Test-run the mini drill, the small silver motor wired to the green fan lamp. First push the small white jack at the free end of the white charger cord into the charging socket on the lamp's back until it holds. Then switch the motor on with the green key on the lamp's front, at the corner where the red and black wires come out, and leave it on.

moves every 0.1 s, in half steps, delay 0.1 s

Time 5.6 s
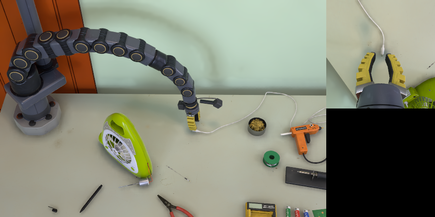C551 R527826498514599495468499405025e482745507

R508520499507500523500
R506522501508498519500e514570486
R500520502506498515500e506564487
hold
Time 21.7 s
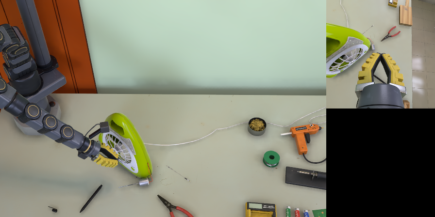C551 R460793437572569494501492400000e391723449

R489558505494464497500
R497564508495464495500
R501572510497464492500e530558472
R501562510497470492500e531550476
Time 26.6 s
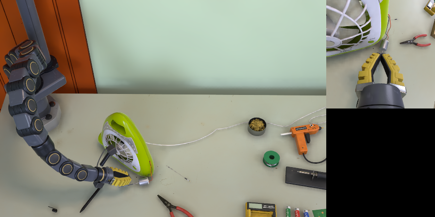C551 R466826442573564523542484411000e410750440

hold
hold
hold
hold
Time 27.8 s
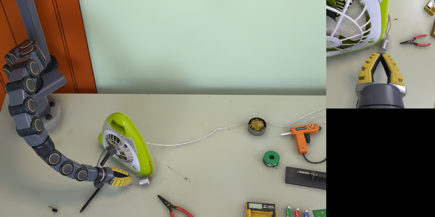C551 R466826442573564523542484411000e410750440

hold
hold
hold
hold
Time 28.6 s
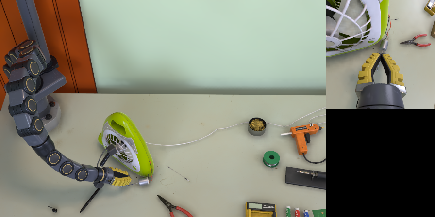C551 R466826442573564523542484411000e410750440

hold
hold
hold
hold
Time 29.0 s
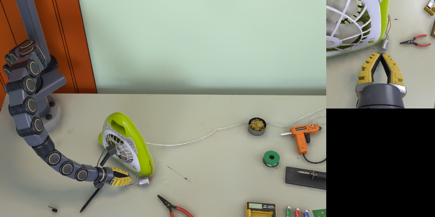C551 R466826442573564523542484411000e410750440

hold
hold
hold
hold
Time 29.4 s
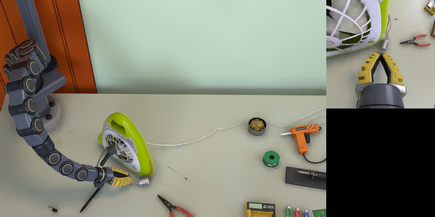C551 R466826442573564523542484411000e410750440

hold
hold
hold
hold
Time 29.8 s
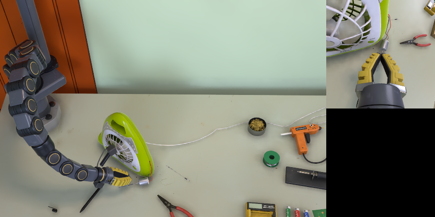C551 R466826442573564523542484411000e410750440

hold
hold
hold
hold
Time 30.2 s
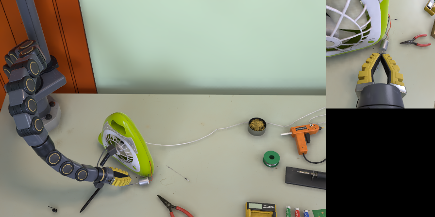C551 R466826442573564523542484411000e410750440

hold
hold
hold
hold
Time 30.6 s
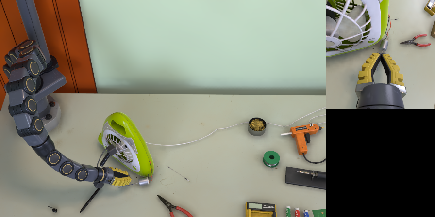C551 R466826442573564523542484411000e410750440

hold
hold
hold
hold
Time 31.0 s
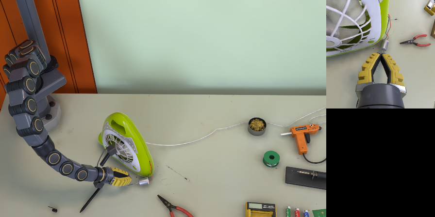C551 R466826442573564523542484411000e410750440

hold
hold
hold
hold
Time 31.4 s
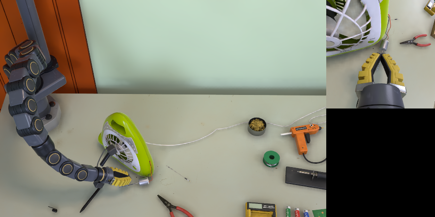C551 R466826442573564523542484411000e410750440

hold
hold
hold
hold
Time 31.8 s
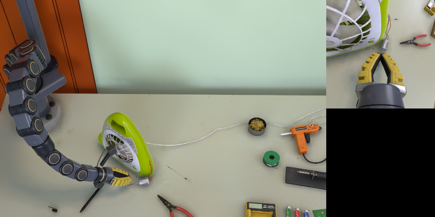C551 R466826442573564523542484411000e410750440

hold
hold
hold
hold
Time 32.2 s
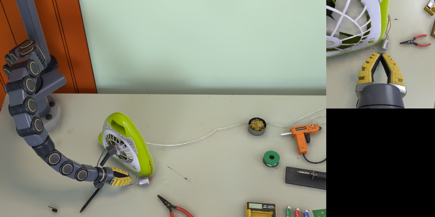C551 R466826442573564523542484411000e410750440

hold
hold
hold
R487486492502502502500
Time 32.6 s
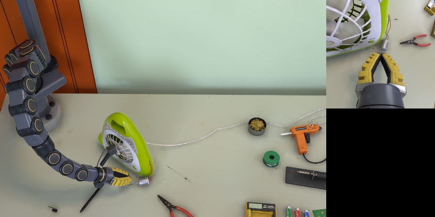C551 R466826442573564523542484411000e410750440

R476470487502504502540
R462456479503506504540
R455448474505508505540
R449442471505508505540
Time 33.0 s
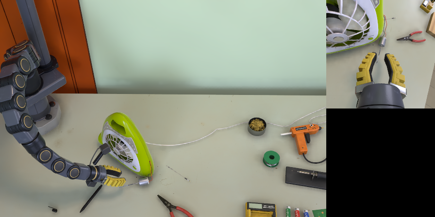C551 R460819438572566521539487409033e404744438

R449444473505508505500
R460456479505506505500
R472468484503504504500
R485484494
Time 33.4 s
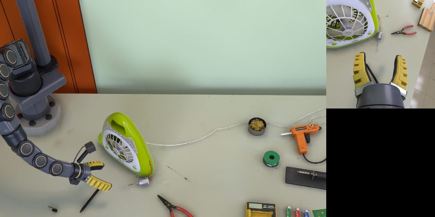C551 R451808433572567520534491406061e395732437

R496494499502500500500
hold
hold
R500500500
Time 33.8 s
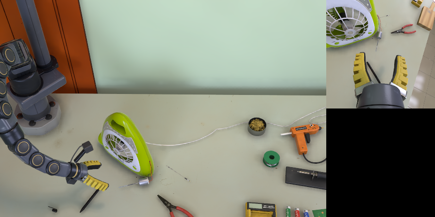C551 R449806433571567520534492406061e394730437

hold
hold
hold
hold
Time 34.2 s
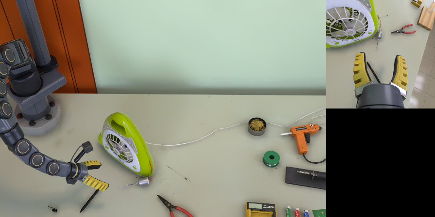C551 R449806433571567520534492406061e394730437

hold
hold
hold
hold
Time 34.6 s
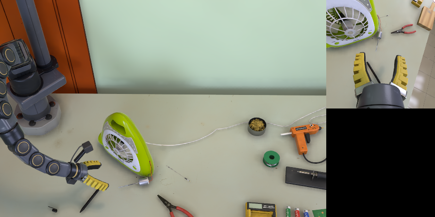C551 R449806433571567520534492406061e394730437

hold
hold
hold
hold
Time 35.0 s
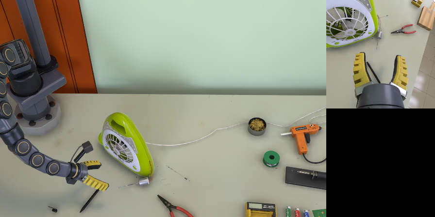C551 R449806433571567520534492406061e394730437

hold
hold
hold
hold
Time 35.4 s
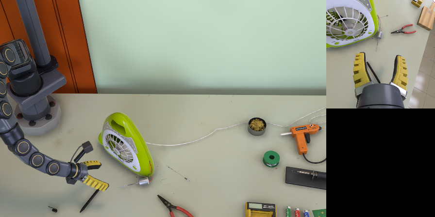C551 R449806433571567520534492406061e394730437

hold
hold
hold
hold
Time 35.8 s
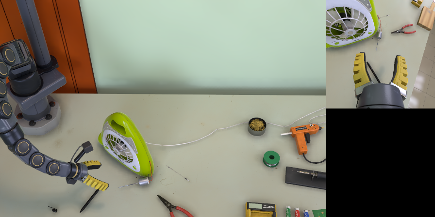C551 R449806433571567520534492406061e394730437

hold
hold
hold
hold
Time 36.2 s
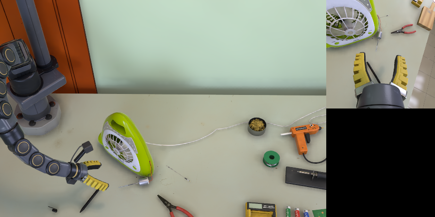C551 R449806433571567520534492406061e394730437

hold
hold
hold
hold
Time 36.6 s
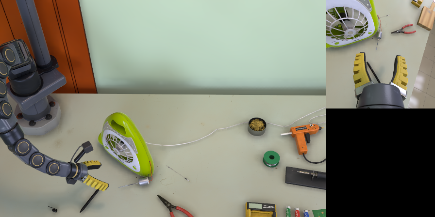C551 R449806433571567520534492406061e394730437

done
